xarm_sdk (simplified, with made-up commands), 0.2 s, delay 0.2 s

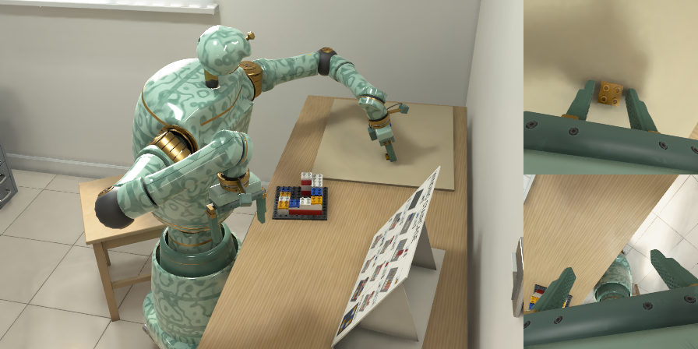R 404 -410 234, 1 0 -100, -55 -83 -1, 110. L 569 345 25, 30 15 -94, 43 -90 -1, 46. Base. Camera 971 -1417 1144, -37 74 -56, 91 42 -5
right.set_servo_cartesian([403.9, -410.5, 233.7, -179.6, -0.1, -33.5])
right.set_gripper_position(850)
left.set_servo_cartesian([569.1, 344.9, 25.4, -179.4, -19.4, 25.2])
left.set_gripper_position(355)
base.move(0.0, 0.0, 0.0)

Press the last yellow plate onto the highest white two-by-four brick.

right.set_servo_cartesian([403.9, -410.5, 233.6, -179.6, -0.1, -33.5])
left.set_servo_cartesian([568.6, 344.3, 26.5, -179.6, -3.3, 25.0])
base.move(0.0, 0.1, 0.0)
